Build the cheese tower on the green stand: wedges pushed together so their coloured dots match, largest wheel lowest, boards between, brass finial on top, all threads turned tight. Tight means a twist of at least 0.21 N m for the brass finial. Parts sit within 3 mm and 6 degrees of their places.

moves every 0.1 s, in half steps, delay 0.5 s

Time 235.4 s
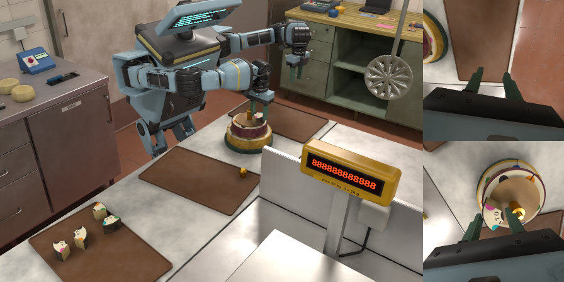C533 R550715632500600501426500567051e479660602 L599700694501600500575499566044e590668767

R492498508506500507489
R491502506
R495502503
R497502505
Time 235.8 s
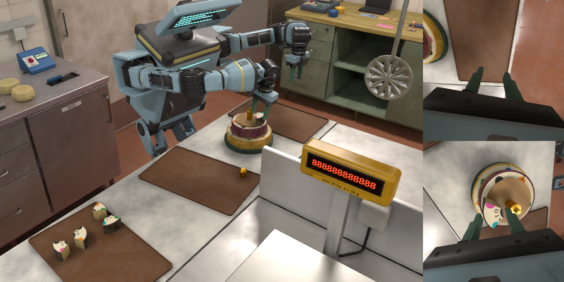C533 R549712632482597517428475565051e485664608 L599700694501600500575499566044e590668767

R497500505
R500498500
R503498495
hold
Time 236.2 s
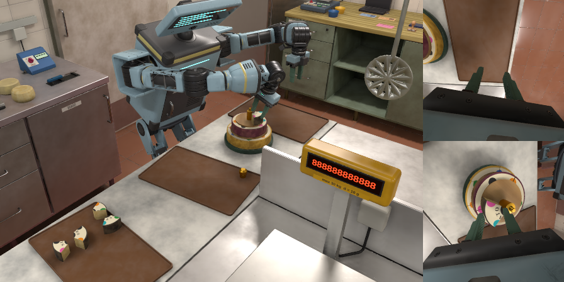C533 R548711633477595522430468564040e485664608 L599699694501600500575499566044e590668767

R502500500
hold
hold
R492488494500502500500
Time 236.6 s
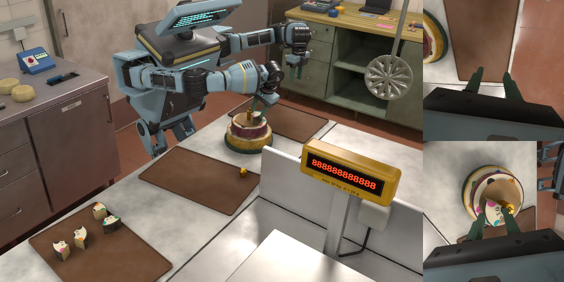C533 R548711634477595522430469564040e485664608 L599700694501600500575499566044e590668767

R480476484500506500517
R457464465498516499500
R432460446497524497500
R413472430492530494500e398476409
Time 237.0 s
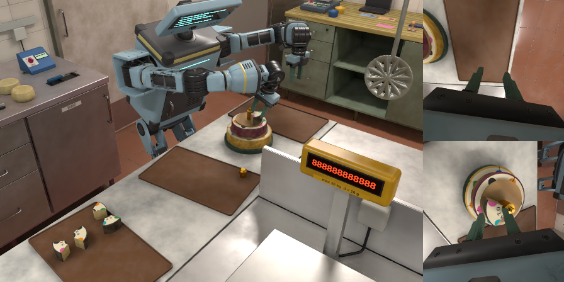C533 R548711633477595522430469564040e485664609 L599700694501600500575499566044e590668767

R406488424487532491500e385478414
R403498420485532489500e377484424
R405500420483532490500e376486439
R402500418482534492500e378488453
